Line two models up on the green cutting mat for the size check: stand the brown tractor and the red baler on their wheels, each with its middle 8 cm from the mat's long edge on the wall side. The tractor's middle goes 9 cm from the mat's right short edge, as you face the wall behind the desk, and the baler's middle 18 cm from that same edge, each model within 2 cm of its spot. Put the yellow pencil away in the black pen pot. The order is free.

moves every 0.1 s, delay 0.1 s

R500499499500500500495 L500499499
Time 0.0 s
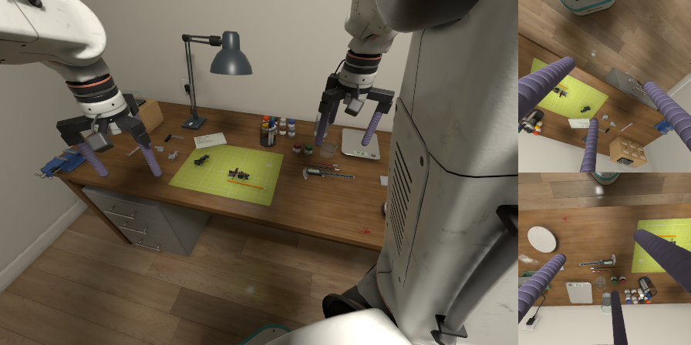C545 R549580359500600500414500449116e518489270 L430583335500600500414500449116e425494240

R496504501
R489512505500499500486
R481521510500497500500
R474528514500496500491
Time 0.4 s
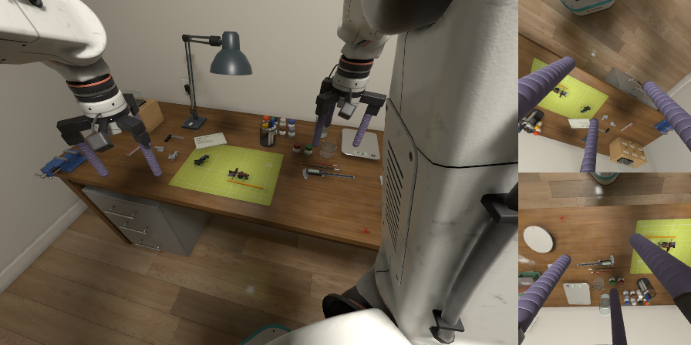C545 R545586362500600500415500447102e516490273 L430583336500600500414500449116e425494240

R470533516501496500500e486509523
R469534516501496500491e485511524 L500499498
R469534516501496500500e487512525
R469535517501496500491e491511527 L500499498
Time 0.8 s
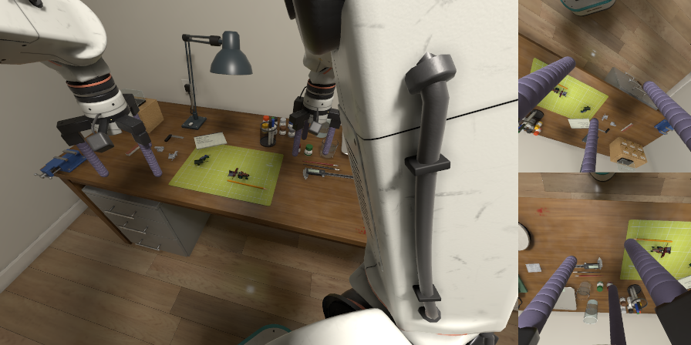C545 R531601369501600499418500442084e511494283 L430583335500600500414500449116e425494240

R469534517501496501500e494511528
R469535517501496501491e500510530
R469534518501496500500e501511531
R469534518501496500492e494516530
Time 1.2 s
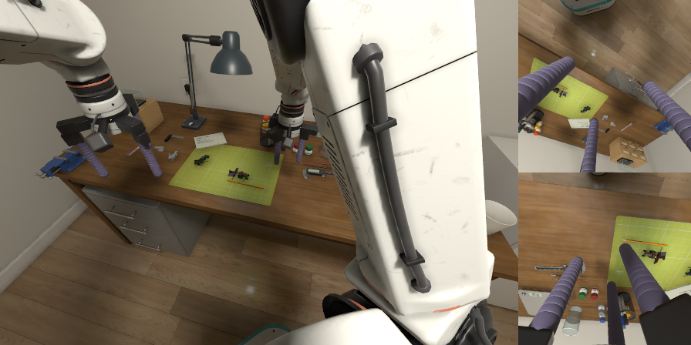C545 R518617378501600499422500437066e509499296 L430583335500600500414500449116e425494240

R467533518501496501500e488521529
R466531518501496501493e485523527
R466529519501496500500e484525525
R465529520501496500493e484527525
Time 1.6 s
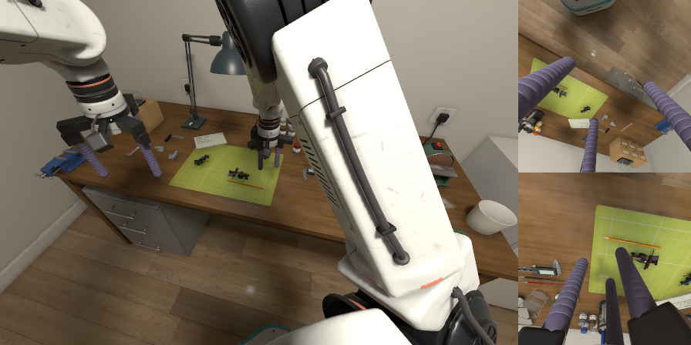C545 R503632386501600499426500433051e503509307 L430583335500600500414500449116e425494239

R464528520501496501500e484529524
R465526519501497501496
R469523517501497500500
R476517513
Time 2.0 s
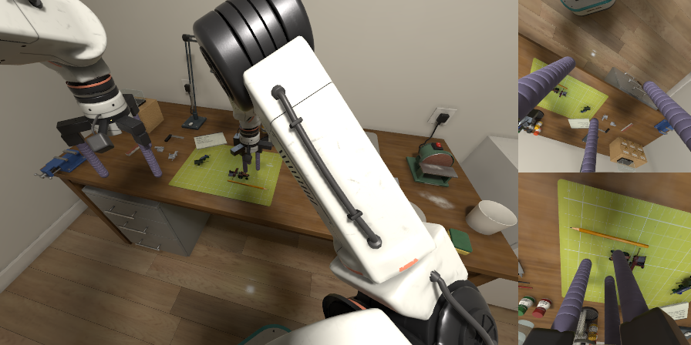C545 R488644395501600499430500429040e497521316 L430583335500600500414500449116e426494239

R485510508501499501500
hold
hold
hold
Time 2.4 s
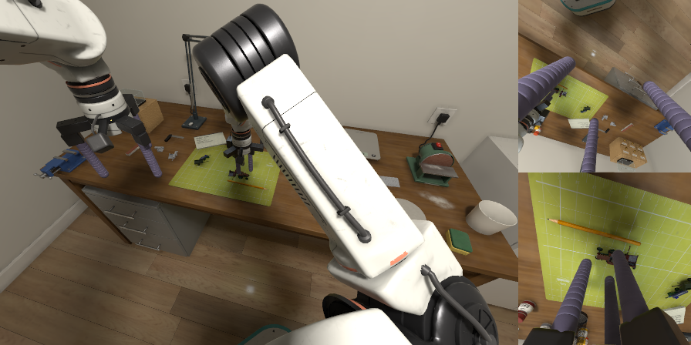C545 R484647397500600500430500428040e496524318 L430583335500600500414500449116e426494239

hold
hold
hold
R500498498
hold
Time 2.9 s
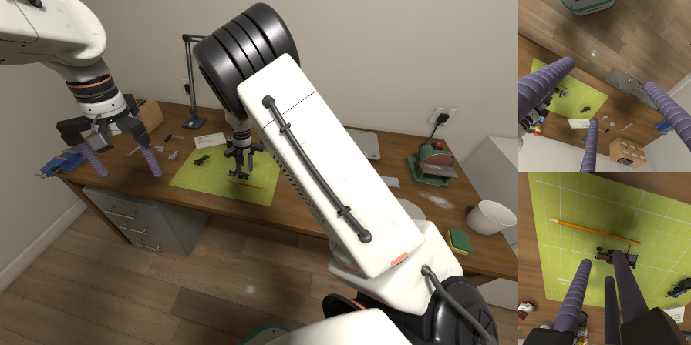C545 R484647397500600500430500428040e496524318 L430583335500600500414500449116e426494239

hold
hold
R500507501500499500500
R500516502
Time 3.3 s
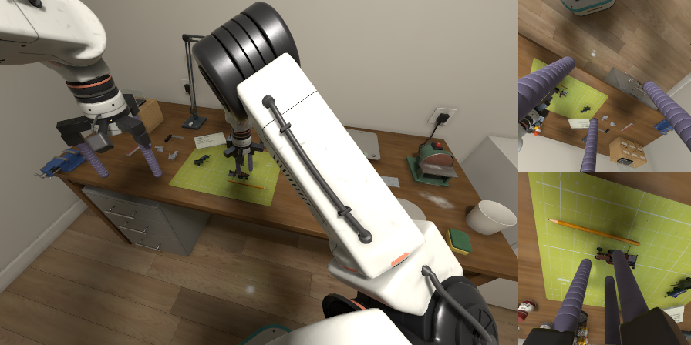C545 R484647397500600500430500428040e496525319 L430583335500600500414500449116e426494239

R500521501500499500500
R500521501501499500500
R501517500
R500510499
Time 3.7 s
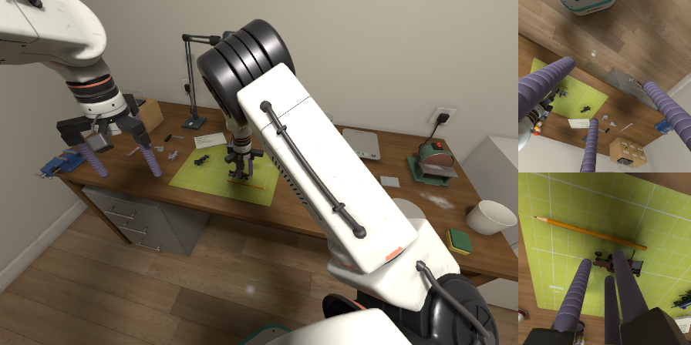C545 R484657398500600500432500427040e495530322 L430583335500600500414500449116e426494239

R500504498
hold
hold
R500499499500500500493
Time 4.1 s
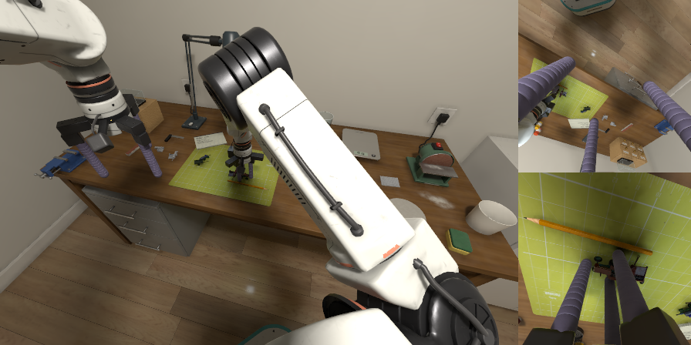C545 R484659398500600500432500427040e495531323 L430583335500600500414500449116e426494239

hold
hold
hold
R500498500500500500494
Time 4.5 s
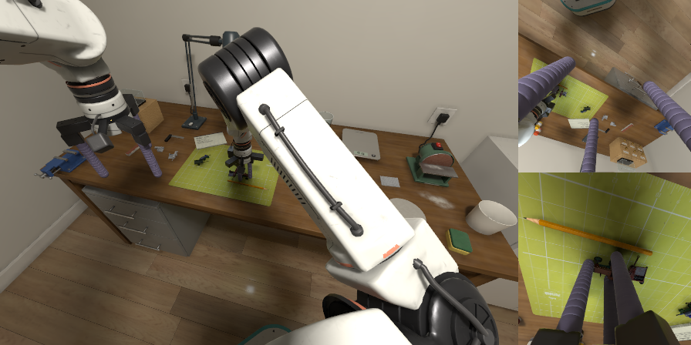C545 R484659397500600500432500427033e495531323 L430583335500600500414500449116e426494239

hold
hold
R500496498
R500492498
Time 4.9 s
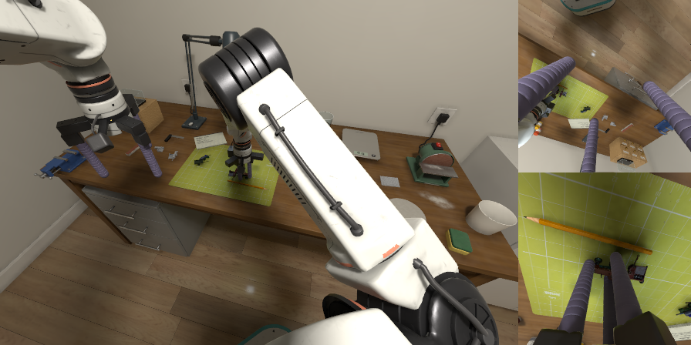C545 R484659398500600500432500427030e495530323 L430583335500600500414500449116e426494239

R500490499e497500497
R501491499
hold
hold
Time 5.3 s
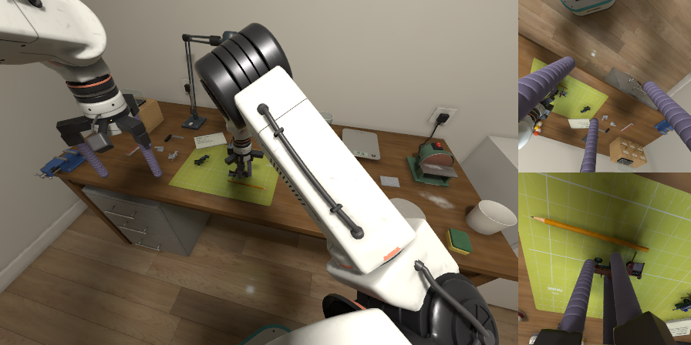C545 R484655398500600500432500427030e495529321 L430583335500600500414500449116e426494239

R500499499
hold
hold
hold
R506499506
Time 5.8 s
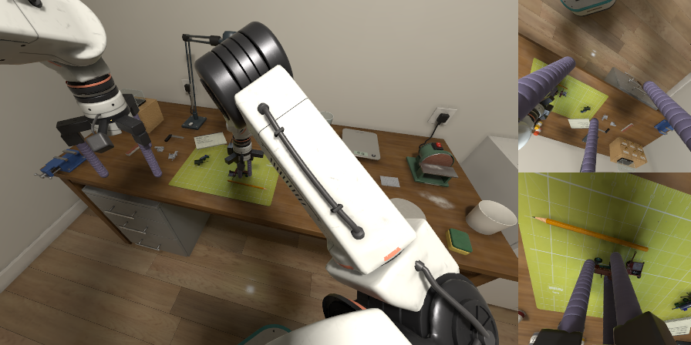C545 R484655397500600500432500427030e495529321 L430583335500600500414500449116e426494239

R513499515
R520500522500501500500
R525500527
R527500529501501500500
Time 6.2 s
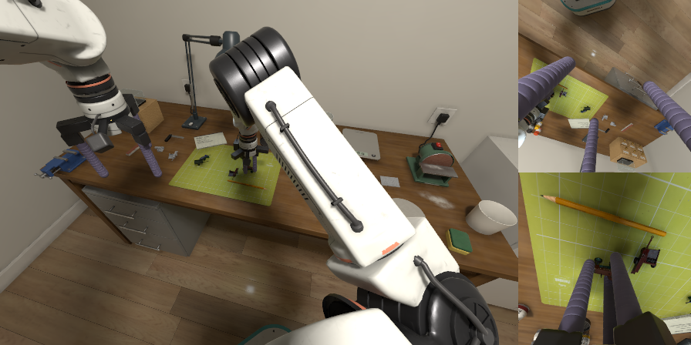C545 R492656407500600500431500428030e500532328 L430583335500600500414500449116e426494239

R526500529
R522502525501501500500
R518504519e509518515
R511505511
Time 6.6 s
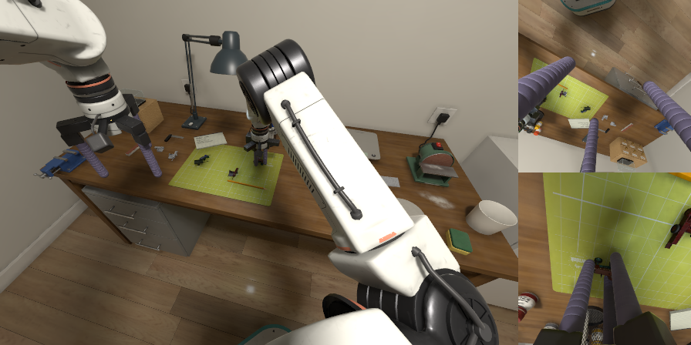C545 R502657418500600500430500429030e507538336 L430583335500600500414500449116e425494239

R504504504
hold
R500499499500500500510
hold
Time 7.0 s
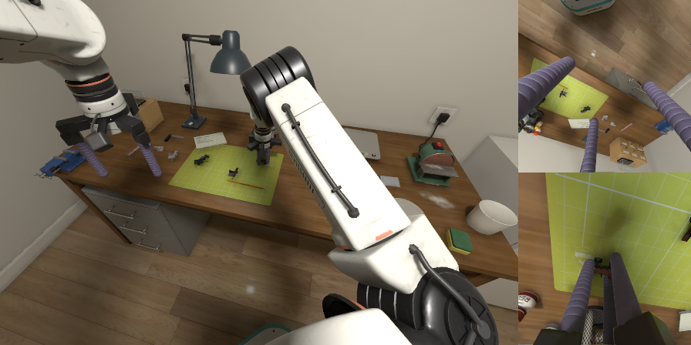C545 R503658420500600500430500429030e508539337 L430583335500600500414500449116e426494239

hold
hold
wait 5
R499498498
hold
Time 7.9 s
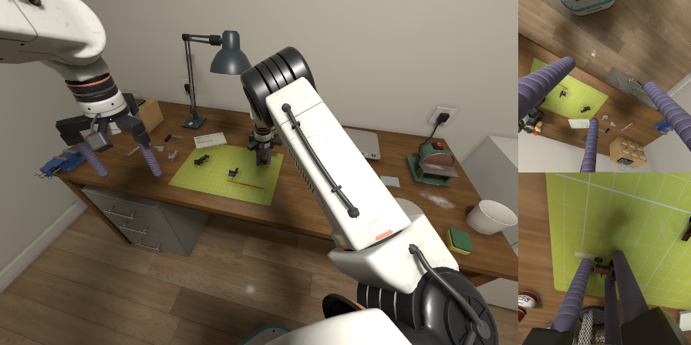C545 R503658420500600500430500429040e508539337 L430583335500600500414500449116e425494239

hold
hold
R501490499
R500481498
R497474497501502500500
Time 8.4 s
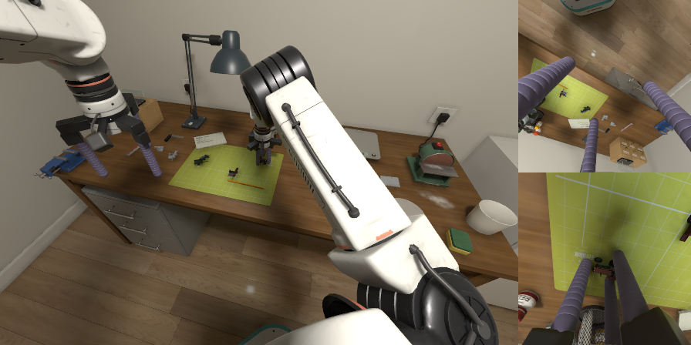C545 R503656419500600500430500429040e508537336 L430583335500600500414500449116e426494239

R493473496502503500503
R486479493504506500500
R478488489505510500505
R473494486506513500500
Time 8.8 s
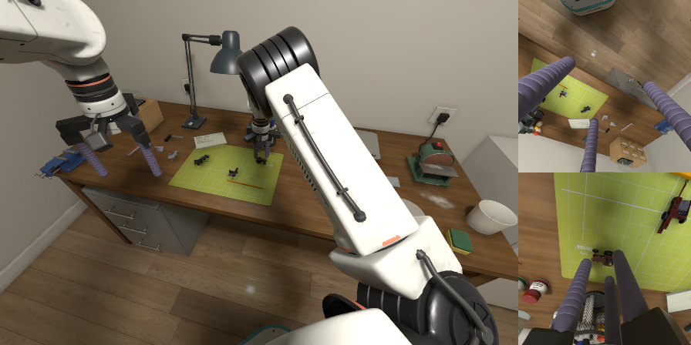C545 R498646417500600505425503434045e503530329 L430583335500600500414500449116e425494239

R470498485507514500503
R469499485508514500500
R469499484508514500503e479497479
R470499484508514500500e485496482
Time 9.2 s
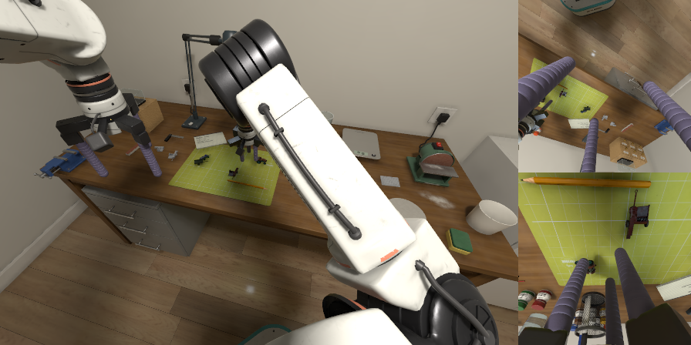C545 R485646411502599515413510452051e493528318 L430583335500600500414500449116e426494239

R472499486507514501500e486499483
R477500488506511501500e488501487
R484499491504508500500e491502492
R491499495502504500500e495502497
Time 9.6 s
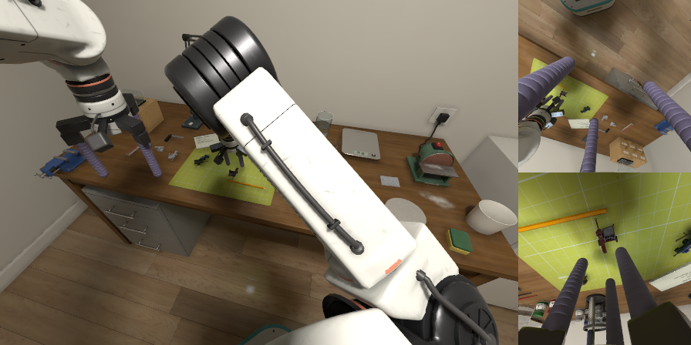C545 R474646406505597525405513471051e488527311 L430583335500600500414500449116e426494239

hold
hold
hold
hold
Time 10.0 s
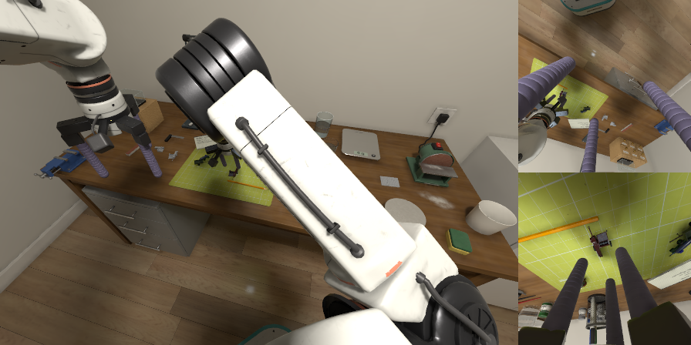C545 R473647405506597525405513473051e487527311 L430583335500600500414500449116e426494239

hold
R501506500e503505508
R501514501e506508514
R501520501e506510516
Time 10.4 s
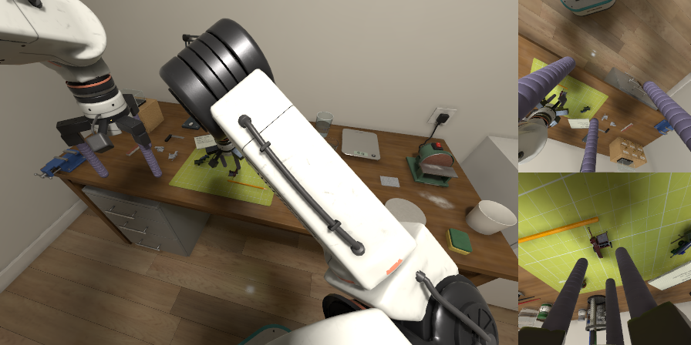C545 R473650406506597525405513473051e489528314 L430583335500600500414500449116e426494239

R501520500e505510515
R500516499e504509512
R500509499e503507509
hold
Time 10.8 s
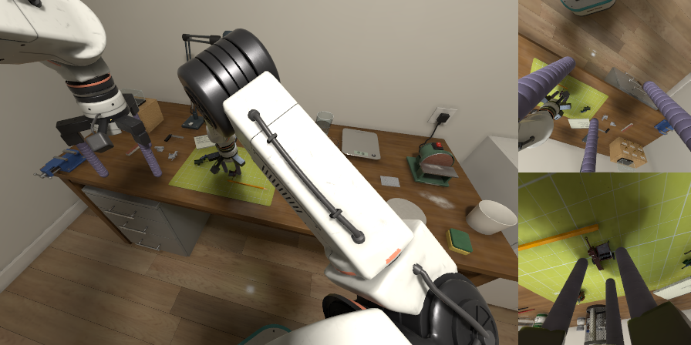C545 R473657406506597525405513473051e491530318 L430583335500600500414500449116e426494239

hold
hold
R500499499500499500487
hold
R501499500500500500500
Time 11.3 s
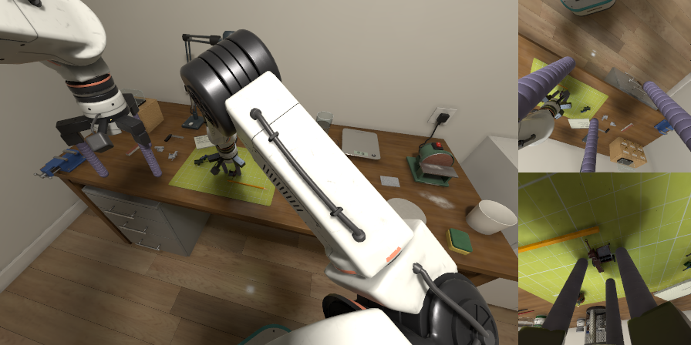C545 R473657406506597525405513472041e491530318 L430583335500600500414500449116e426494239

hold
R500499499500500500495
hold
hold
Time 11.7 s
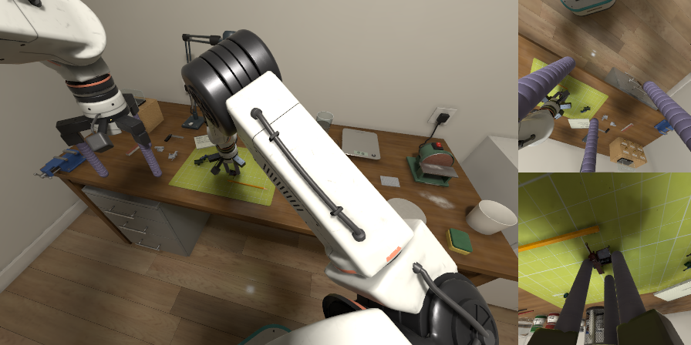C545 R473657406506597525405513472035e491530319 L430583335500600500414500449116e426494239

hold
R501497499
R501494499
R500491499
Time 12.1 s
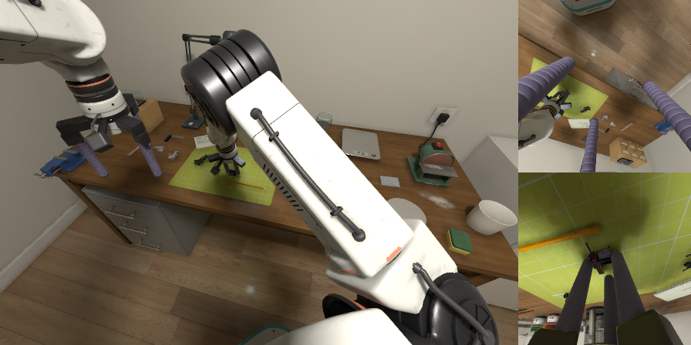C545 R473657406506597525405513472035e491530318 L430583335500600500414500449116e426494239

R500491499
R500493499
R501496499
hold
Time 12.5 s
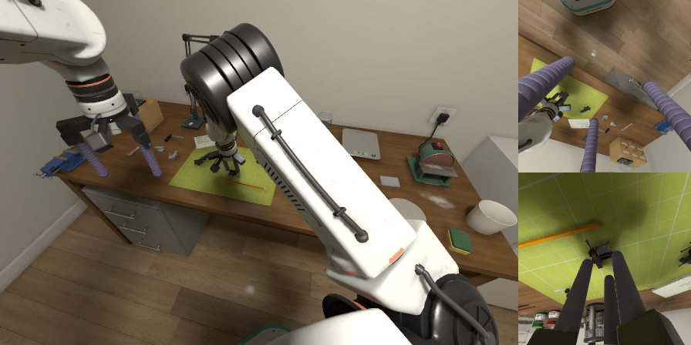C545 R473654406506597525405513472036e492528318 L430583335500600500414500449116e426494239

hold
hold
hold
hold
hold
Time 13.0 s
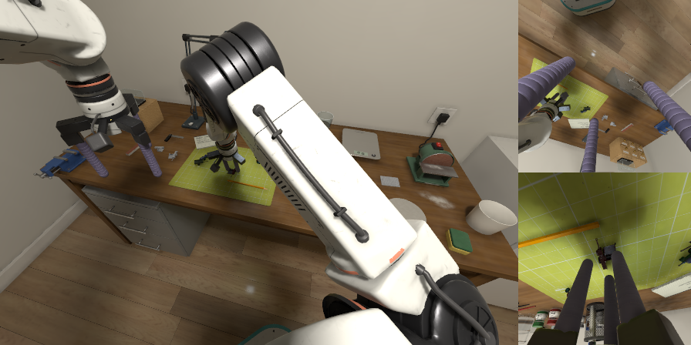C545 R473654406506597525405513472036e492528318 L430583335500600500414500449116e426494239

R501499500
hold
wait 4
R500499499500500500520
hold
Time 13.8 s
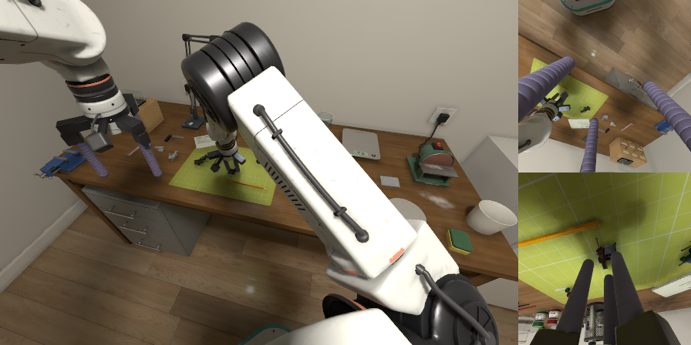C545 R473654406506597525405513472033e492528318 L430583335500600500414500449116e426494239

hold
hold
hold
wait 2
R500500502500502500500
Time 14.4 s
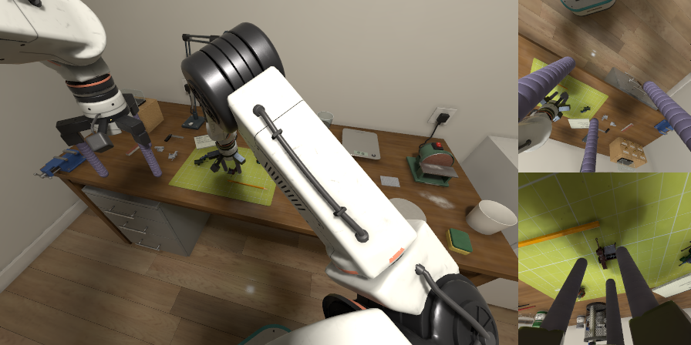C545 R473654406506597525405513472053e492528318 L430583335500600500414500449116e426494239

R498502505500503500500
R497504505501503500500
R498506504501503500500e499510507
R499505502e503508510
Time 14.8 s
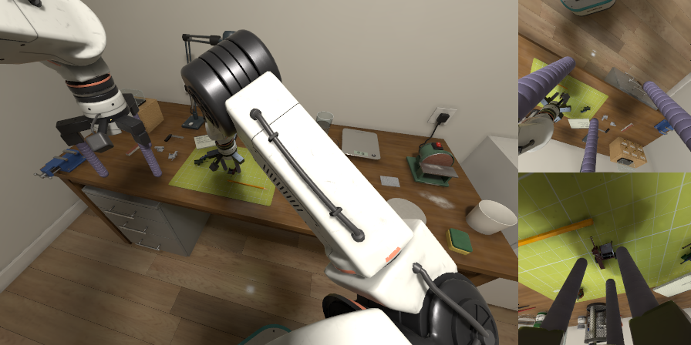C545 R472656408507597525404513476053e491532319 L430583335500600500414500449116e426494239

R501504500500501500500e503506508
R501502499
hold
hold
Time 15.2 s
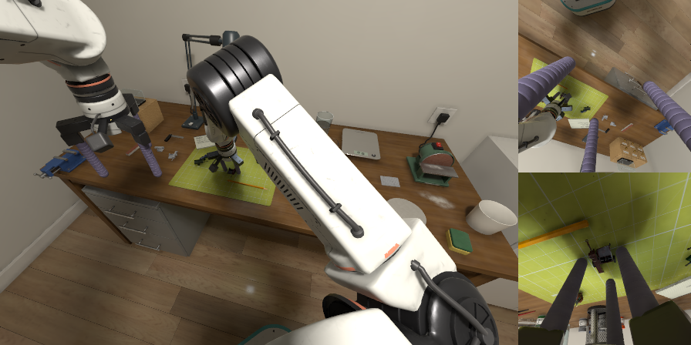C545 R472657409507597525403513478053e492532321 L430583335500600500414500449116e426494239

R500499499500500500485
hold
hold
hold
R501499499500500500495
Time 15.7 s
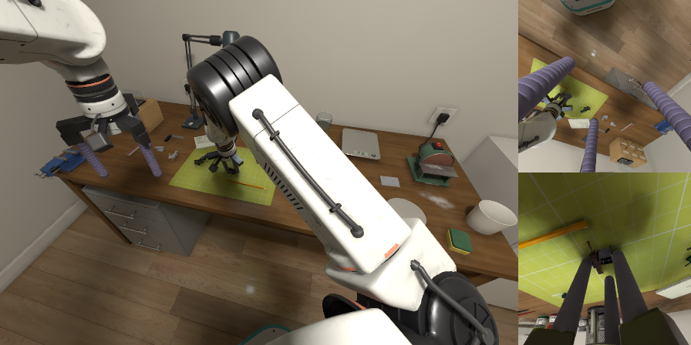C545 R472657409507597525403513478038e492532321 L430583335500600500414500449116e426494239

hold
hold
hold
R500497499
R500494499
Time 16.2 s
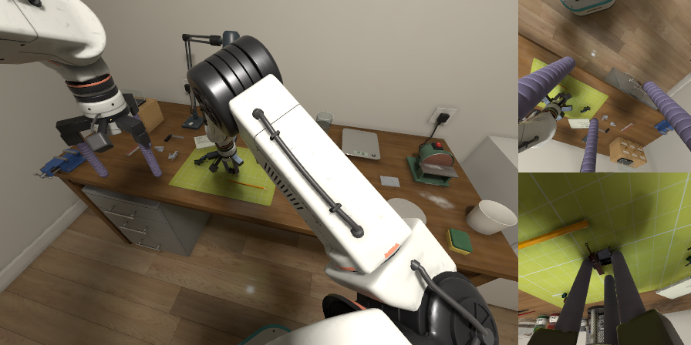C545 R472657409507597525403513478035e492532321 L430583335500600500414500449116e426494239

R500491499
R500490499
R500492500
hold
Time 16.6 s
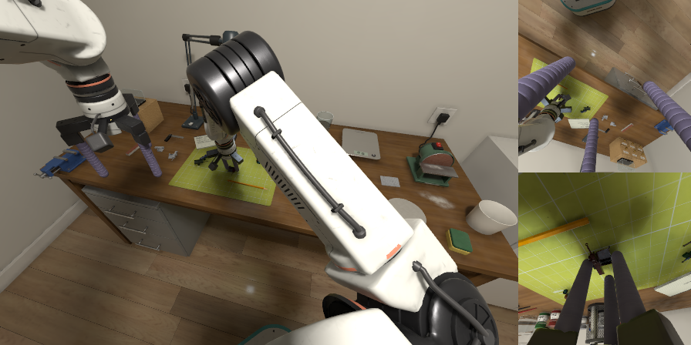C545 R472654409507597525403513478035e492530320 L430583335500600500414500449116e426494239

R501498499
hold
hold
R504499508500499500500
R508500518500498500500
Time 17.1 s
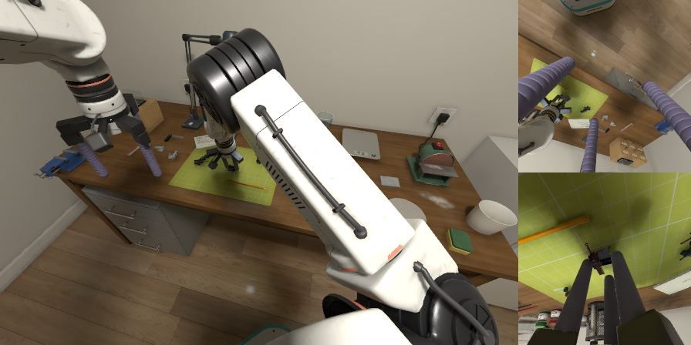C545 R472654409507597525403513478035e493531321 L430583335500600500414500449116e426494239

R513500528500497501500
R516501534500497501500
R515503532501497500500
R511505525501497500500
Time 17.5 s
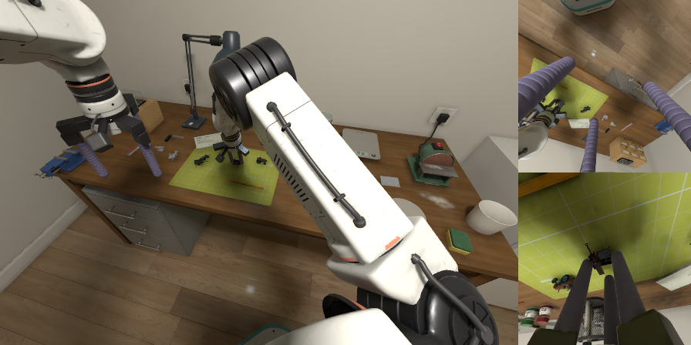C545 R478655422506597525404513474035e500537331 L430583335500600500414500449116e426494239

R506505515
R503504506
R501502501
R500499500501500500517
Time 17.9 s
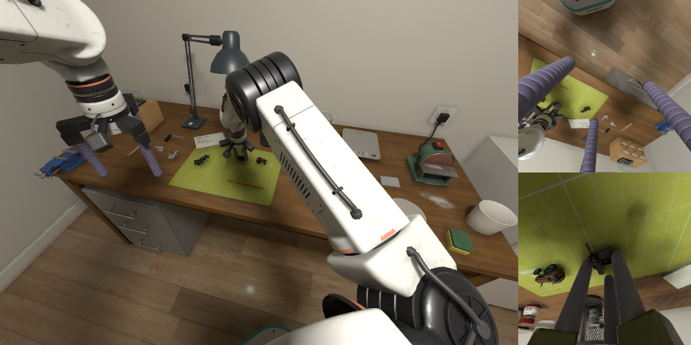C545 R480657428505597525405513472035e502540334 L430583335500600500414500449116e426494239

R500498499
hold
hold
hold
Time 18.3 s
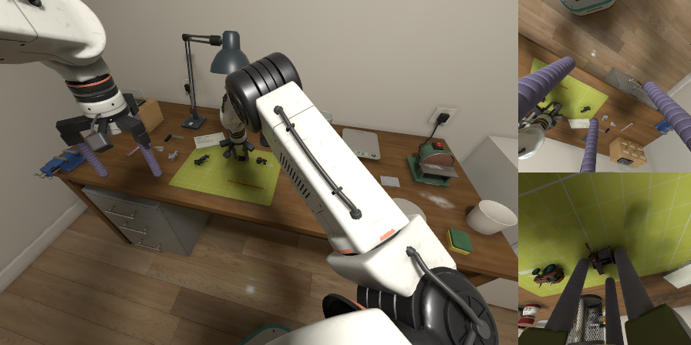C545 R480657429505596526405513472052e502540334 L430583335500600500414500449116e426494239

hold
R500490499
R500481498
R498475493499502501497
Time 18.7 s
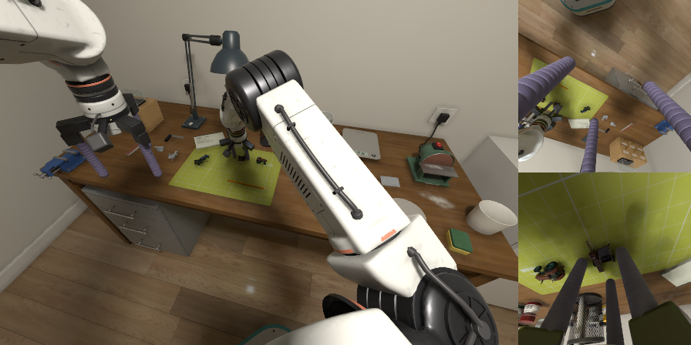C545 R480653428505596526405513472052e502538333 L430583335500600500414500449116e426494239

R496477486497506501500
R493484477495510501500
R490493471494513502489
R489498467494515502500
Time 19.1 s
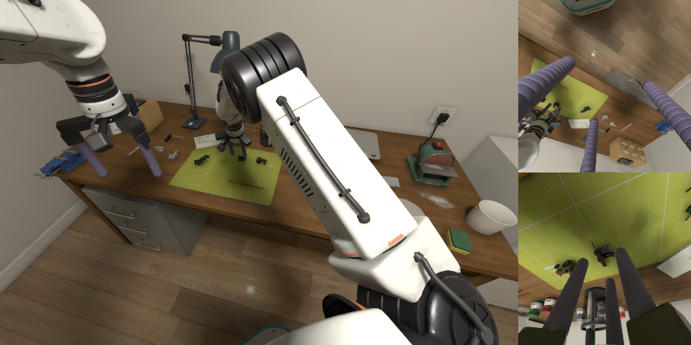C545 R477647420506598519402509485038e500532328 L430583335500600500414500449116e426494239

R489499465494516502493
R489500464493516502500
R489500464493516503494
R488500465493516503500
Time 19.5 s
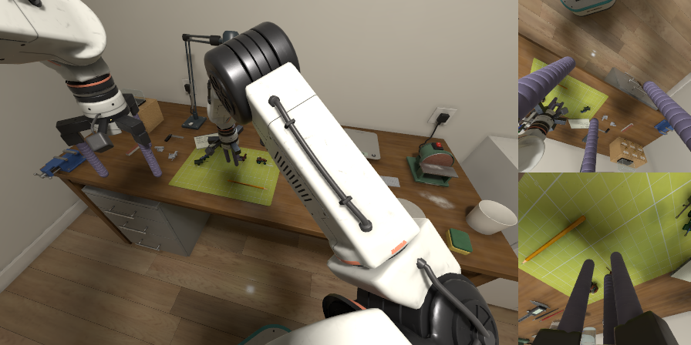C545 R472647405506599508400505509025e497528322 L430583335500600500414500449116e426494239

R489500467493515502497
R491500473495512502500
R493499480496509502500
R497498489
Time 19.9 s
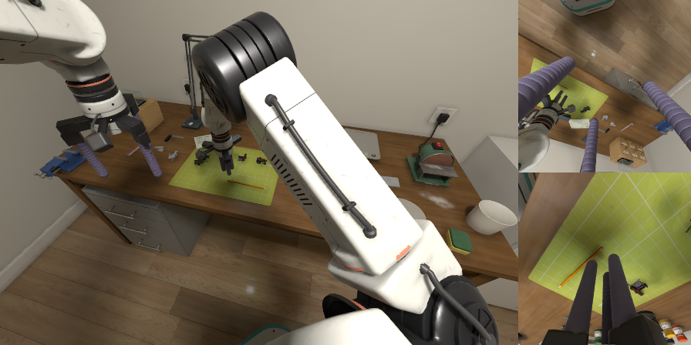C545 R468647393503600500404503527022e495525318 L430583335500600500414500449116e426494239

hold
hold
R500500499
hold
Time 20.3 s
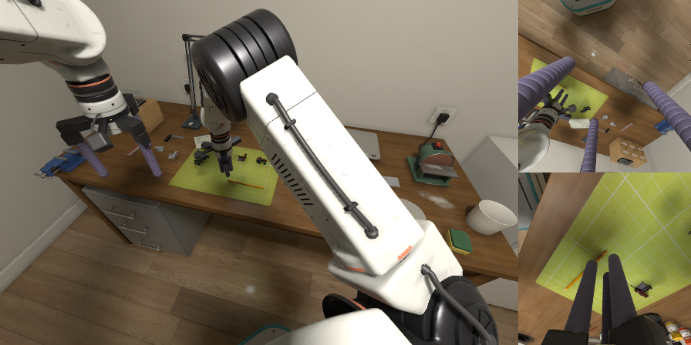C545 R468647392503600499404503528022e495525318 L430583335500600500414500449116e426494239

hold
R501507499500501500500
R501516498
R501521499
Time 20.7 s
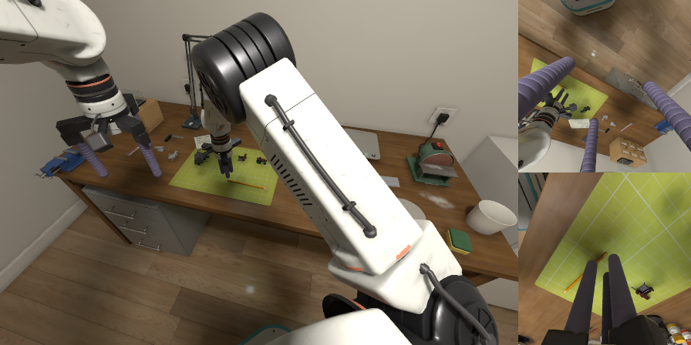C545 R468651392503600499404503529022e495527320 L430583335500600500414500449116e426494239

R501521499
R501517499
R500510499
R500504499
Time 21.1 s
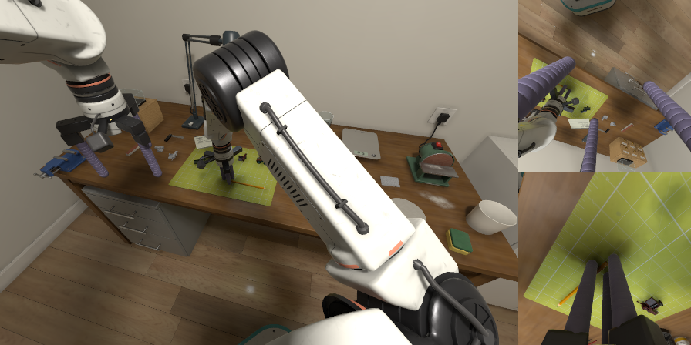C545 R468659392503600499404503528022e494531322 L430583335500600500414500449116e426494239

hold
hold
hold
R500500499500500499489
R501499499e495505499
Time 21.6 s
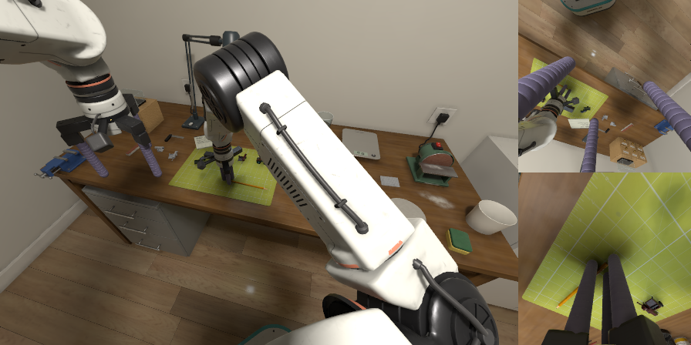C545 R468659392503600499404503529022e493531322 L430583335500600500414500449116e426494240

R504499498
R507499497
R510499496
R510499496
